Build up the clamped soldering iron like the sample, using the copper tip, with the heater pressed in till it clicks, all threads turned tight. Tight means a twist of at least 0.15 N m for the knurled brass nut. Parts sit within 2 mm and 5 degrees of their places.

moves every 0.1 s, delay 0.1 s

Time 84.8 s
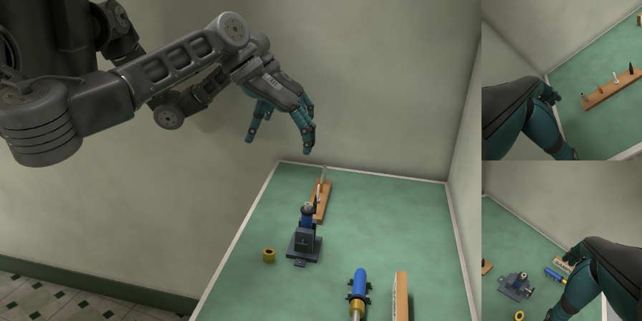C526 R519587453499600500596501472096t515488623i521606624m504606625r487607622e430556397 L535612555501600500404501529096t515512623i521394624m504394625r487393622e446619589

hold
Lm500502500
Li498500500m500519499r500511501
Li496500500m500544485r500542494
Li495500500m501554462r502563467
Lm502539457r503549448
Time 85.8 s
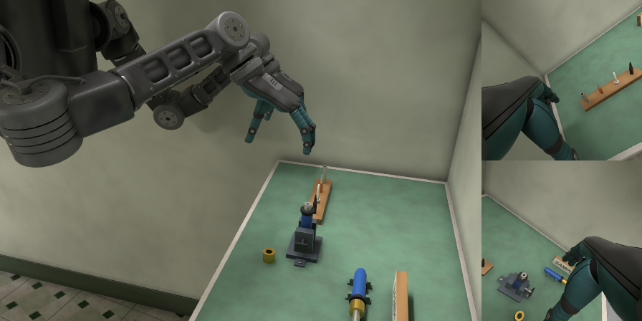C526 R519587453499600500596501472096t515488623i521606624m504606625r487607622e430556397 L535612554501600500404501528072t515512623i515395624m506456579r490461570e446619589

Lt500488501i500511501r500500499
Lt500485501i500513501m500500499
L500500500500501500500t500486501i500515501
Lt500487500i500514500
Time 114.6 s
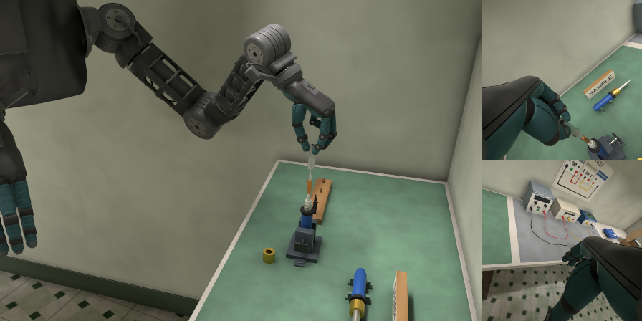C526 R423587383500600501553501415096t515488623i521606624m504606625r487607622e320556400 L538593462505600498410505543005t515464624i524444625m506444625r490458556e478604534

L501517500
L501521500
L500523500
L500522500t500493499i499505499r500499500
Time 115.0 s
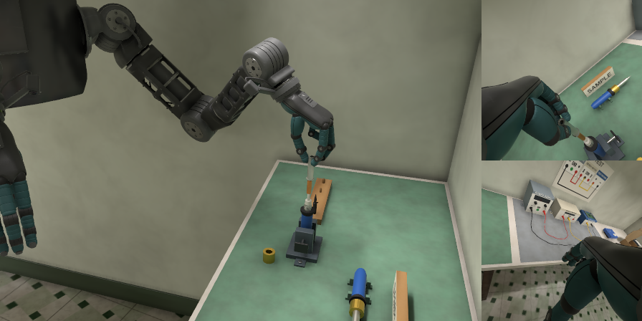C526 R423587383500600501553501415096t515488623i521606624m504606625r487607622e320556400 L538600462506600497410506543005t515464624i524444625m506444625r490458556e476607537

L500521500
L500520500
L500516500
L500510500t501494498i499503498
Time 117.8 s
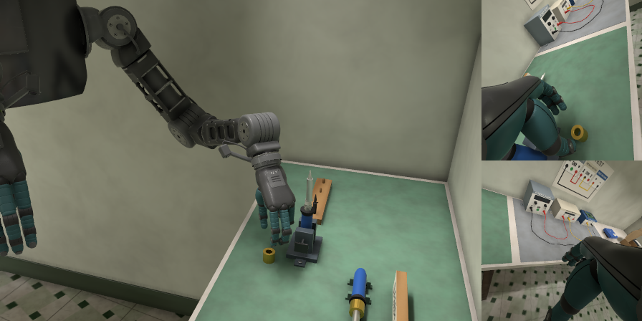C526 R423587383500600501553501415096t515488623i521606624m504606625r487607622e320556400 L518640451501600500463501593051t515486624i524420625m506420625r490459566e465616548

L500505500500501500500
hold
hold
L500499500
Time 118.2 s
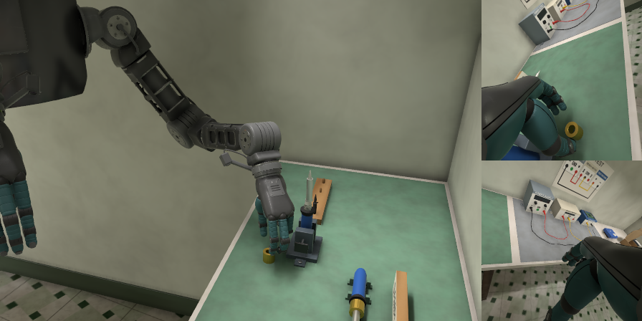C526 R423587383500600501553501415096t515488623i521606624m504606625r487607622e320556400 L518643451501600500465500594051t515486624i524420625m506420625r490459566e465617548

hold
hold
L500499500
hold
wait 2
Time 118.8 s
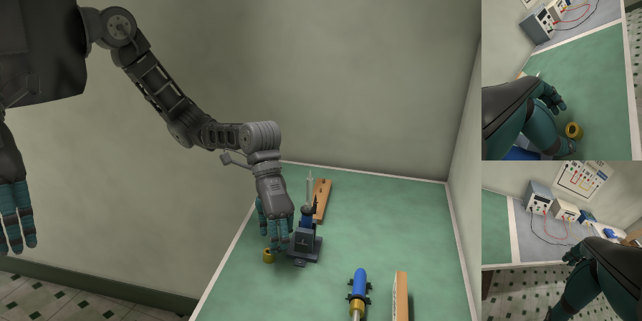C526 R423587383500600501553501415096t515488623i521606624m504606625r487607622e320556400 L518643451501600500465500594051t515486624i524420625m506420625r490459566e465617548

L500506500t500494500i500505500m500505500
L500512500500499500500
L499515500t500494500i500505500m500505500
L499515500t501500500i500501500m500501500
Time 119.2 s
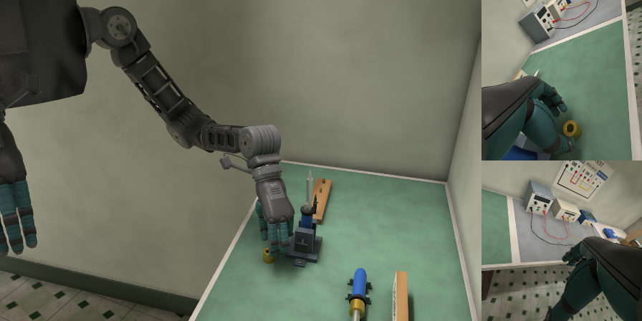C526 R423587383500600501553501415096t515488623i521606624m504606625r487607622e320556400 L518646451501600500464501593042t515481625i524425625m506424625r490459566e464617548

L500514500t500496499i500502500m500502500
L501511500t500498500i500502500m500503500
L501506500t500494499i499503500
L500502500499500500500t500501500i499500500m500499500
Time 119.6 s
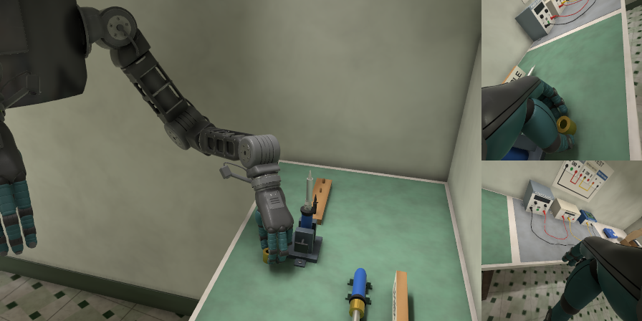C526 R423587383500600501553501415096t515488623i521606624m504606625r487607622e320556400 L518651451501600500464500593035t515477624i524428625m506428625r490459566e463618549

Lt500501500i500501500m500500501
Lt500497500i501504500m500504500
Lt500496500m500505500
Li500504500m500506500
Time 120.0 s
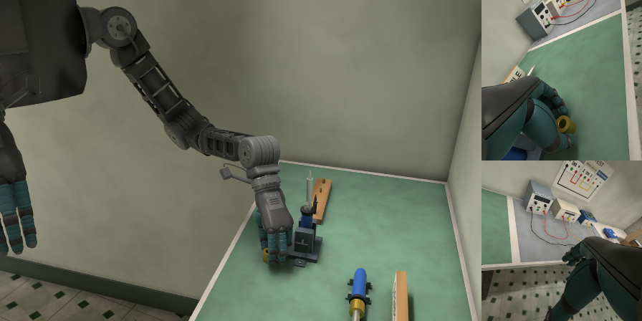C526 R423587383500600501553501415096t515488623i521606624m504606625r487607622e320556400 L518652451501600499464501593031t515476624i524430625m506430625r490459566e462618549

Lt500497500i500504500m500505500
Li500504500m500505500
Lt500502500i500505500m500505500
Li500505500m500503500
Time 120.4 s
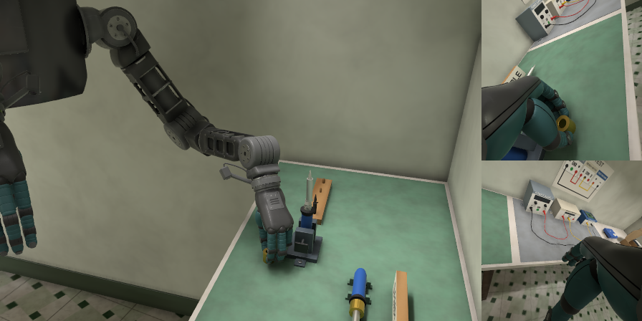C526 R423587383500600501553501415096t515488623i521606624m504606625r487607622e320556400 L518651451501600499464501593023t515474624i524435625m506435626r490459566e462618549

Li500505500m500500499
L500500501
Lt500493499i499502499m500504499
Lt501488498i499504498m500507498r500500497
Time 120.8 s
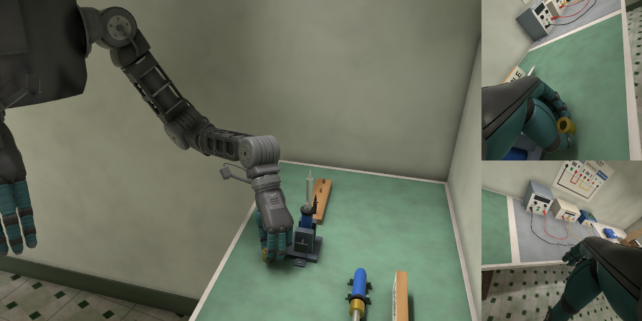C526 R423587383500600501553501415096t515488623i521606624m504606625r487607622e320556400 L518651451501600499464501593024t515477624i524439626m506437625r490459566e462618549

Lt501492499i499503499m500505499
Lt501491499i499504499r500500497
Lt501490498i499505499m499505499r500500497
Lt501489497i499505498m499505498
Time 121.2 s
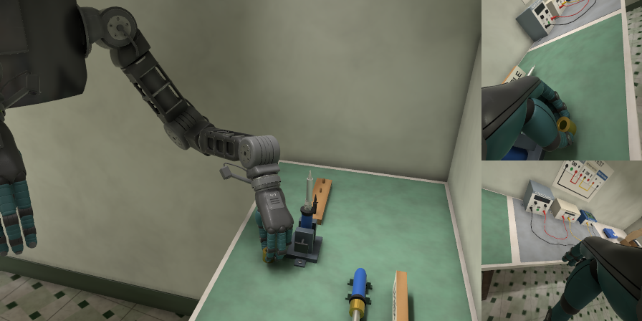C526 R423587383500600501553501415096t515488623i521606624m504606625r487607622e320556400 L518651451501600499464501593021t515475624i524439625m507439625r490459562e462618549

Lt501487497i499507498m500507498r500500497
Lr500499497
hold
hold
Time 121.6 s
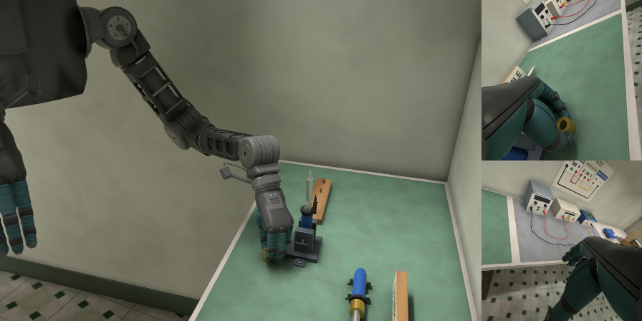C526 R423587383500600501553501415096t515488623i521606624m504606625r487607622e320556400 L518651451501600499464501593020t515474624i524440625m507439625r490459558e462618549

L500501500t500487497m499507497r500499498
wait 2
L500491500
L500482500500499500500
L501477499500493500500
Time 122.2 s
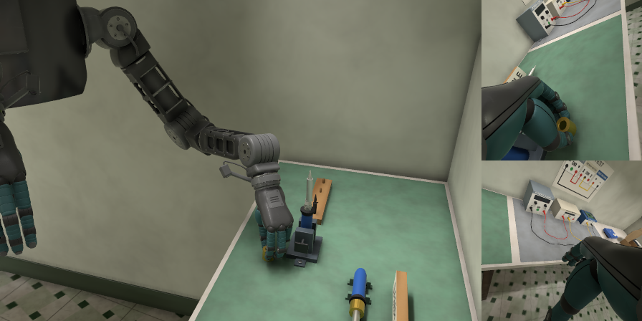C526 R423587383500600501553501415096t515488623i521606624m504606625r487607622e320556400 L517649451501600499464501593020t514474624i524440625m506440625r490457556e463618549

L500478499500487500500
L499478499500484499500t502485496m500508497r500499500
L500477500500482499500t502483496i499507498
L500476500500481500500t502482495i499508497m500509496
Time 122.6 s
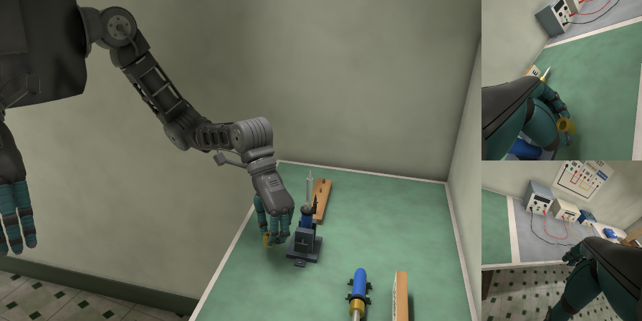C526 R423587383500600501553501415096t515488623i521606624m504606625r487607622e320556400 L517640451502600499447502585020t514474624i524440625m506439625r490457556e462618548

L500476500500481500500
L500476500500481500500
L500476500500481499500m499510496
L500475499500481499500
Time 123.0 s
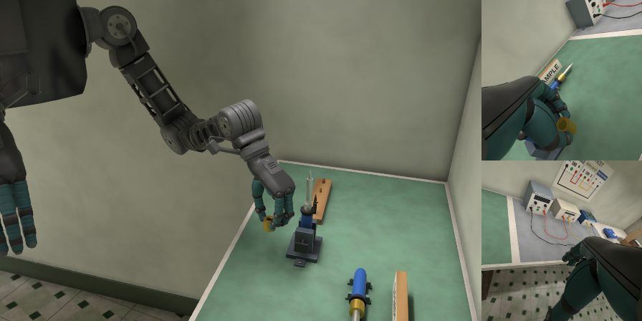C526 R423587383500600501553501415096t515488623i521606624m504606625r487607622e320556400 L518629451501600499425502566019t514474624i525440625m506439625r490457556e461619542

L500475499500482500500
L500475500500482500500
L501475501500481500500
L506472503501481499500
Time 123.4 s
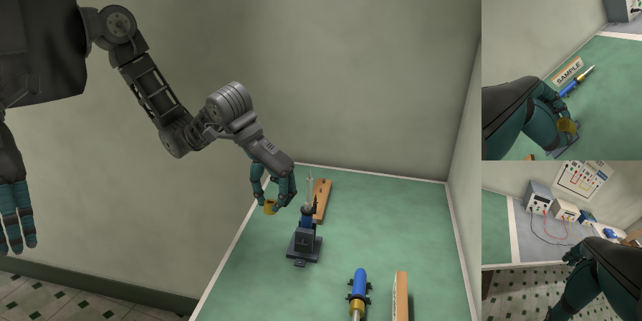C526 R423587383500600501553501415096t515488623i521606624m504606625r487607622e320556400 L518619451502600498410503543019t514474624i525440625m506440625r490457556e461618534

L513469506501481499500
L522464510500481500500
L529463513500482500500
L533470516500482499500
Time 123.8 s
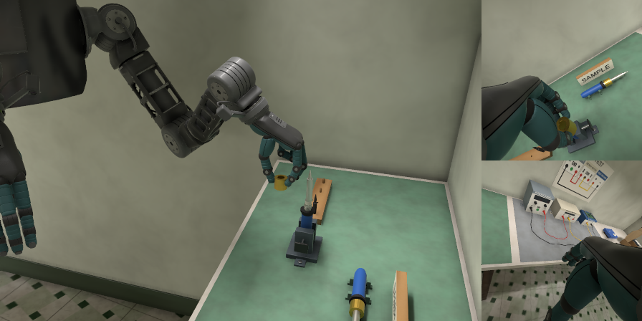C526 R423587383500600501553501415096t515488623i521606624m504606625r487607622e320556400 L524605455503600499401503516019t515474624i525440625m506440625r490457556e465613525

L533481516500483499500
L528492514500486500500
L520500510500490500500
L510502505
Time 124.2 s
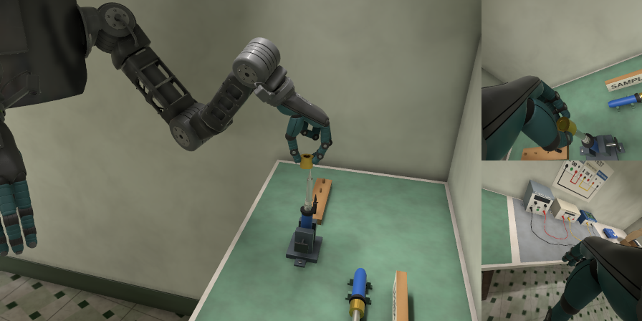C526 R423587383500600501553501415096t515488623i521606624m504606625r487607622e320556400 L537598461503600499400503493019t515474624i525440625m506440625r490457556e471606520

L503501502500498499500t502488497i498505499m500507497
hold
hold
L500504499501500501500t501487497
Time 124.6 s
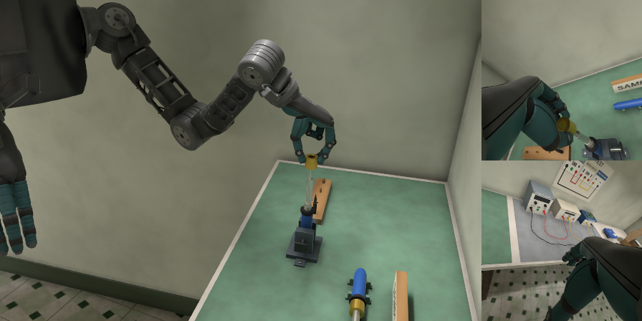C526 R423587383500600501553501415096t515488623i521606624m504606625r487607622e320556400 L539599462504600499401504490020t515474624i524439626m506440625r490457556e472606520

L500508499502500502500
L500513499
L500516500
L500521501
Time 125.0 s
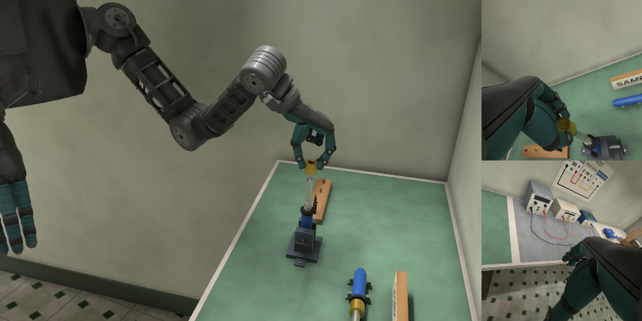C526 R423587383500600501553501415096t515488623i521606624m504606625r487607622e320556400 L539603461502600501401502490020t515474624i524439626m506440625r490457556e471606520

L500524500
L500525500
L500524500
L500524500
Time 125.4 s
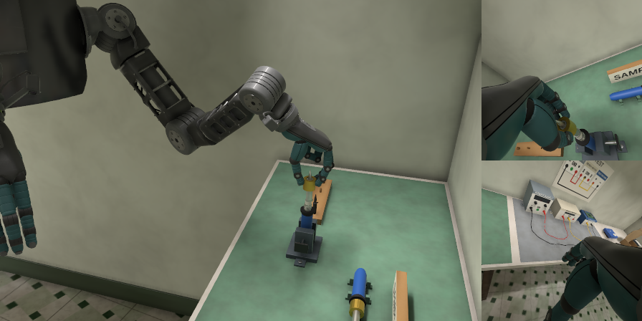C526 R423587383500600501553501415096t515488623i521606624m504606625r487607622e320556400 L539614462502600501401502490020t515474624i524439626m506440625r490457556e467611524

L500523500
L500518500
L500511500
L500506500
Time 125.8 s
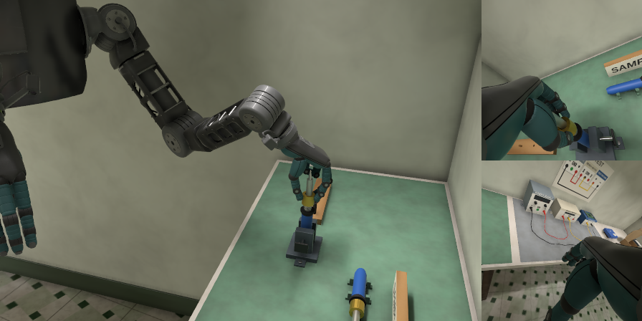C526 R423587383500600501553501415096t515488623i521606624m504606625r487607622e320556400 L539621461502600501401502490020t515474624i524439626m506440625r490457556e465613525

L500502500t500487497m500508496
hold
Lt500486497i499506498
L500501500500501500500t500487497
L499501500499504501500
L499501500498510502500
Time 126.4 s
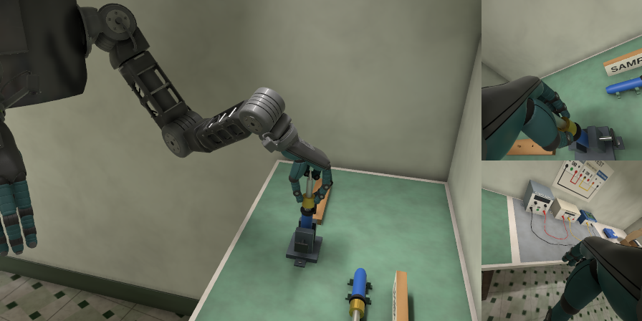C526 R423587383500600501553501415096t515488623i521606624m504606625r487607622e320556400 L539622461502600501400502491020t515474624i524440625m506440625r490457556e465613526

L499502500499526501500t500485496e505502523
L499502500500541501500t501484496i499507498m500509496
L499501500500548500500t501482495m500510495
L499501500500550500500i498508497
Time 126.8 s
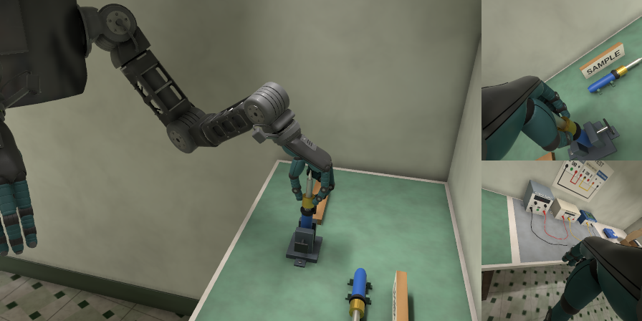C526 R423587383500600501553501415096t515488623i521606624m504606625r487607622e320556400 L539622461501600500406501534019t515474624i524440626m506440625r490457556e467614534

L498501500500550500500
L499501500499550501500
L499501501499550501500
L499501501500550501500
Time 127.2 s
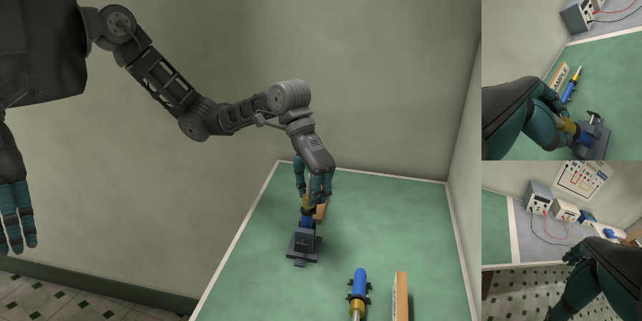C526 R423587383500600501553501415096t515488623i521606624m504606625r487607622e320556400 L539622461501600500453501588019t514474624i524440625m507439625r490457556e473610544

L499501501500550500500
L499501501500550500500e521476481
L499501501500550501500
L500501501500550501500
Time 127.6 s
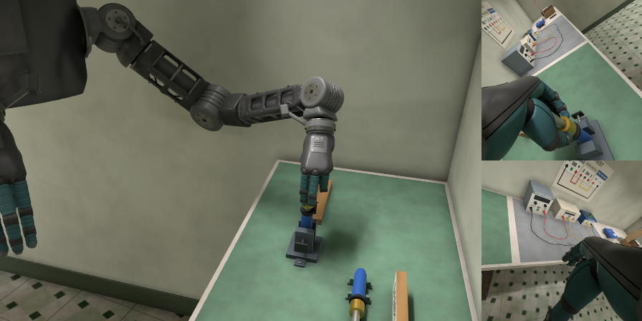C526 R423587383500600501553501415096t515488623i521606624m504606625r487607622e320556400 L538622461501600500525500597019t514474624i524440625m507439624r490457556e482601541

L500501501500550500500
L500501501500546500500t501487497i499506499m499508497
L500500501500529500500t500496499i500502499m500503499
L500500501501511500500t499501500i500499500m500499500
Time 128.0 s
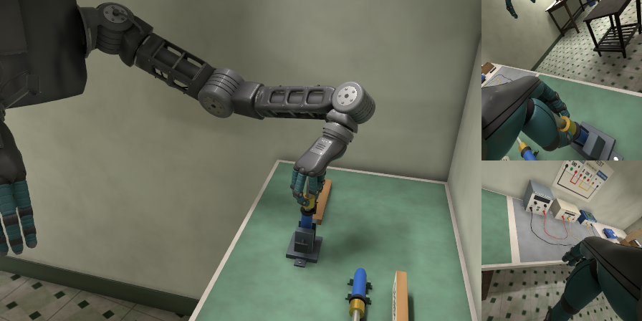C526 R423587383500600500553501415096t515488623i521606624m504606625r487607622e320556400 L538622461500600498580501559020t515474624i524439626m506439625r490457556e489585527

L500501501501502500500t499503500i500498500m500497500
Lt499505500i500495500m500495500
Lt500504500i500492500m500493500r500502504
Lt501500500i500494500m500494500r500501505
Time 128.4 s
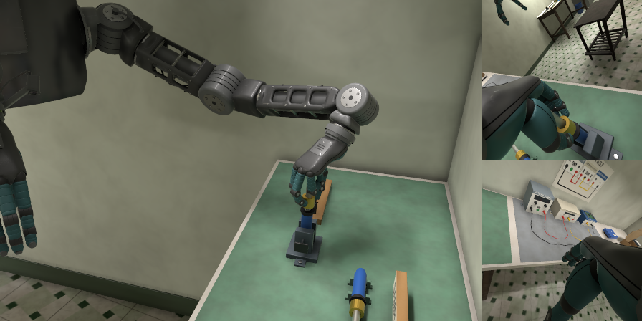C526 R423587383500600501553501415096t515488623i521606624m504606625r487607622e320556400 L538623461500600499583500556028t514478624i524435625m506435625r490457556e490582524

L500500500500496500500t501498500r500501505
L500501499500477500500r500501505
L501501500500456500500r500501504
L500500502500446500500r500501503
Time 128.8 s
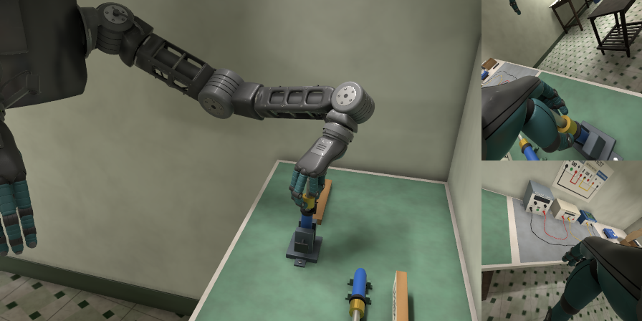C526 R423587383500600501553501415096t515488623i521606624m504606625r487607622e320556400 L538623461501600500560500580032t515477624i524430626m506430625r490459564e488591532

L500499501500444500500r500501502e478538539
L500499499499444500500
L500500499499445500500e475529521
L500500500500445500500
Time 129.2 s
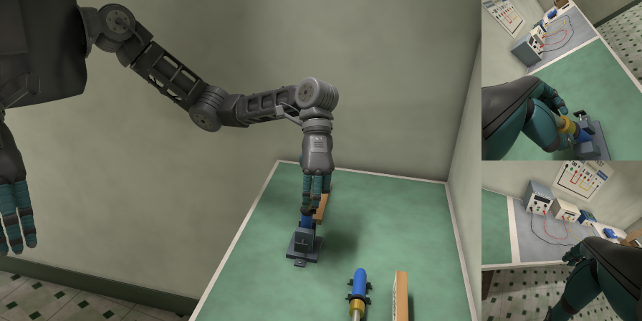C526 R423587383500600501553501415096t515488623i521606624m504606625r487607622e320556400 L539622461501600500492500600032t515477624i524430626m506430625r490460566e481602544

L500500500500444500500
L500500499500444499500e480519488
L500500499500445499500
L500500499500445500500
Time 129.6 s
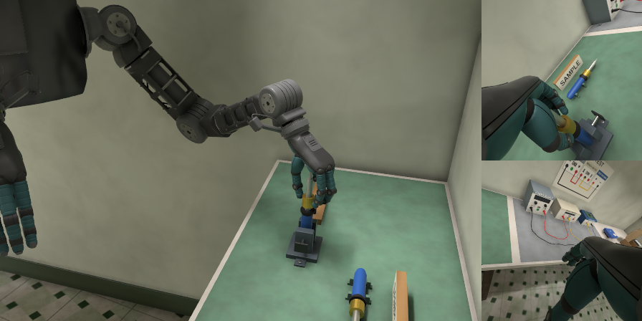C526 R423588383500600501553501415096t515488623i521606624m504606625r487607622e320556400 L539622461501600499422501562032t515477624i524430626m506430625r490460566e472611545

L500500499500444500500t500495500i500506500m500504500
L500501499501444500500
L499500499501448500500t500496500m500504500
L500499499502467500500t500498499m499500500
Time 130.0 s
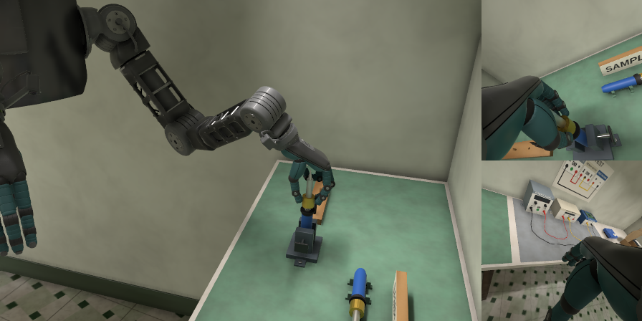C526 R423587383499600501553501415096t515488623i521606624m504606625r487607622e320556400 L539623461500600498401500486025t515474624i524435626m506433625r490460566e466614529

L500500499502492500500t501491498i499504499m500503499r500500498
L500501501501521500500t502483495i499508497m500506497r500500497
L500500501501543500500t503476492i498511496m500510496r500500497
L501500501501554500500t502478493i498509497m500508497r500500497e509503545
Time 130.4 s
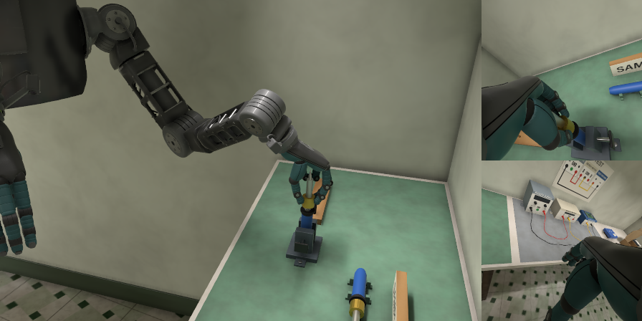C526 R423587383500600501553501415096t515488623i521606624m504606625r487607622e320556400 L538623461501600499401501488019t516471624i524438625m506436624r490460564e466613525

L501500500500556500500i498511497r500500497
L501499500500557500500t500479493r500500497
L501499500500557501500t499481494i499509497m500506498r500499497
L501500500499557501500t499484495i499507498m500505499r500499497
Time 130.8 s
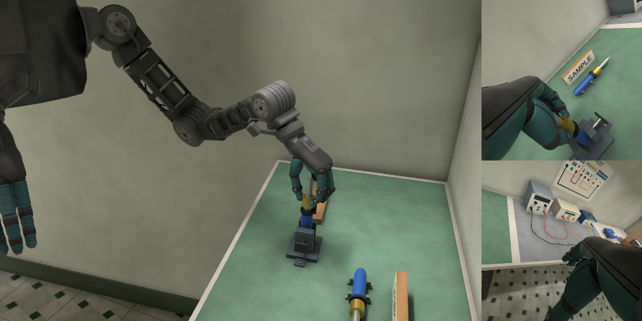C526 R423588383500600501553501415096t515488623i521606624m504606625r487607622e320556400 L538623461501600500424501565019t516471624i523438625m506436624r490460560e470612542

L501500500499556500500t499487496i499506498m500504499
L501499500499556500500t499489497i499505499m500503499r500499498
L501500499499556501500t499490498i499504499e523474482
L501500499499557501500t499491498m500502500r500499499
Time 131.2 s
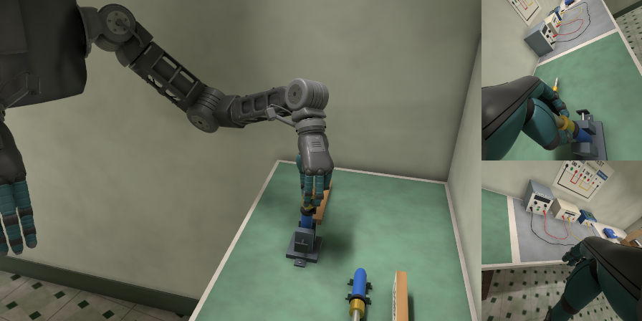C526 R423588383500600501553501415096t515488623i521606624m504606625r487607622e320556400 L538623461501600500495500600020t516471624i524437625m506436624r490458557e479604547

L500500499499557500500t498492498r500499499
L500500499500557500500i500503499m500501500
L500500499500553500500t498494498i500502499
L500500499499534501500t500498500i500501500m500501500
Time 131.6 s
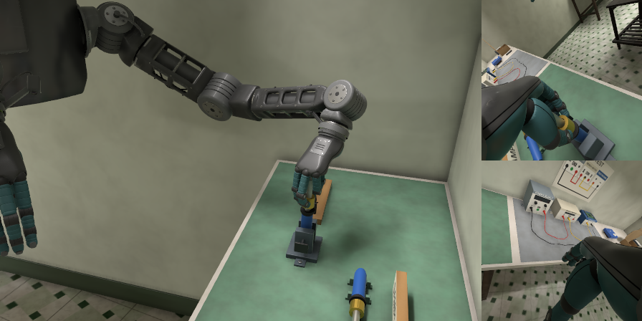C526 R423588383500600501553501415096t515488623i521606624m504606625r487607622e320556400 L538623461501600500570499572020t516471624i524437625m506436625r490457556e488590533

L500499499500510501500t500501500i499499500m500499500r500501501
L499500499500480500500t500503500i499497500m500497500
L500500499500457500500t500504500i500496500m500495500
L500500501500446500500i500497500m500497500
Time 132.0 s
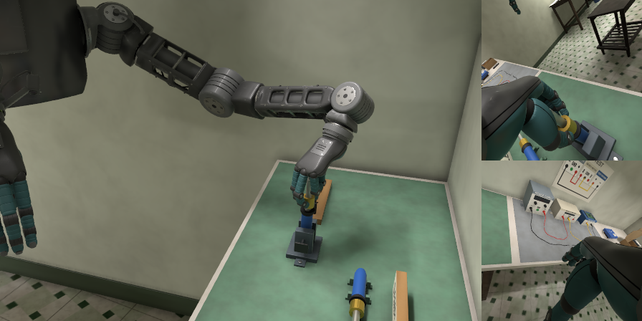C526 R424587383500600501553501415096t515488623i521606624m504606625r487607622e320556400 L538623460501600499568500573026t516475624i523435625m506434625r490458556e490586528

L500500500500444500500t500501500i500497500e479537539
L500499500499444500500r500501504
L500499500499445500500t499500500i500498500m500499500r500501505
L500500500499445500500r500501506e478524513
